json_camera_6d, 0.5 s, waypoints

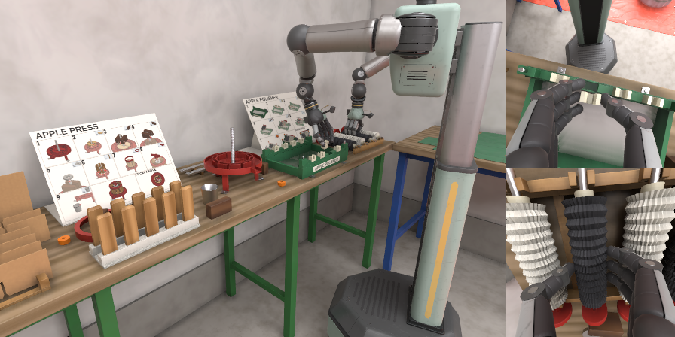R 550 -184 1811, 1 94 34, -73 24 -64, 47, tips 0 -33 145, 23 32 146, 0 32 147, -23 32 146. L 311 -118 1448, 38 92 8, -58 31 -75, 27, tips 0 23 145, 23 -17 146, 0 -22 147, -23 -18 146. Base. Camera 499, -1 -94 -34
{"right": {"position": [0.550, -0.184, 1.811], "rotation": [0.683, 0.237, -0.690, -0.730, 0.241, -0.640], "gripper": 0.047, "thumb": [0.000, -0.033, 0.145], "index": [0.023, 0.032, 0.146], "middle": [0.000, 0.032, 0.147], "ring": [-0.023, 0.032, 0.146]}, "left": {"position": [0.311, -0.118, 1.448], "rotation": [0.715, -0.240, -0.657, -0.585, 0.310, -0.750], "gripper": 0.027, "thumb": [0.000, 0.023, 0.145], "index": [0.023, -0.017, 0.146], "middle": [0.000, -0.022, 0.147], "ring": [-0.023, -0.018, 0.146]}, "base": [0.000, 0.000, 0.000]}

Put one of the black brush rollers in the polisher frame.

{"right": {"position": [0.550, -0.205, 1.803], "rotation": [0.683, 0.237, -0.691, -0.730, 0.241, -0.639], "gripper": 0.032, "thumb": [0.000, -0.016, 0.141], "index": [0.023, 0.022, 0.145], "middle": [0.000, 0.022, 0.145], "ring": [-0.023, 0.022, 0.144]}, "left": {"position": [0.331, -0.101, 1.440], "rotation": [0.713, -0.150, -0.685, -0.633, 0.281, -0.721], "gripper": 0.012, "thumb": [0.000, 0.020, 0.144], "index": [0.023, -0.018, 0.147], "middle": [0.000, -0.016, 0.146], "ring": [-0.023, -0.019, 0.146]}, "base": [0.000, 0.000, 0.000]}
